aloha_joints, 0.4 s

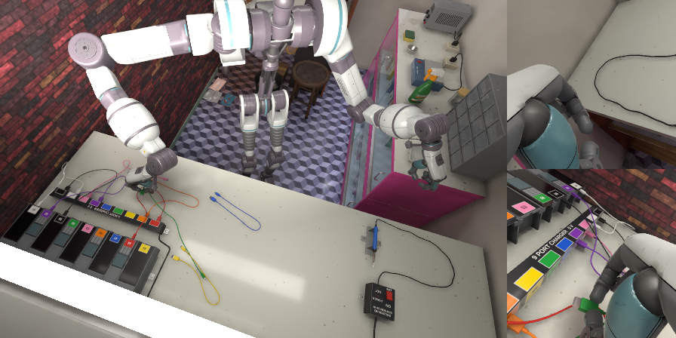R joints 70 90 -94 117 47 -93 153, 381 -656 83, 10 -10 -99, -39 -92 5, 2, tips 24 42 133, 27 73 135, 8 56 79. L joints 24 31 11 113 21 -97 18, 621 482 203, 0 1 -100, -94 -34 -1, 2, tips 24 -42 133, 27 -75 135, 9 -54 93. Torso joints 567. Base. Camera 930 -333 1102, -48 15 -86, 22 98 5
[0.419, 0.549, 0.184, 1.974, 0.360, -1.695, 0.313, 0.02, 0.024, -0.042, 0.133, 0.027, -0.075, 0.135, 0.009, -0.054, 0.093, 1.215, 1.567, -1.643, 2.043, 0.818, -1.623, 2.667, 0.02, 0.024, 0.042, 0.133, 0.027, 0.073, 0.135, 0.008, 0.056, 0.079, 0.567, 0.000, 0.000, 0.000]

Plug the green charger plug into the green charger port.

[0.420, 0.549, 0.184, 1.973, 0.359, -1.695, 0.313, 0.02, 0.024, -0.042, 0.133, 0.026, -0.075, 0.135, 0.009, -0.054, 0.093, 1.158, 1.526, -1.650, 1.820, 0.884, -1.539, 2.705, 0.00, 0.025, 0.052, 0.128, 0.029, 0.063, 0.130, 0.009, 0.056, 0.079, 0.567, 0.000, 0.000, 0.000]
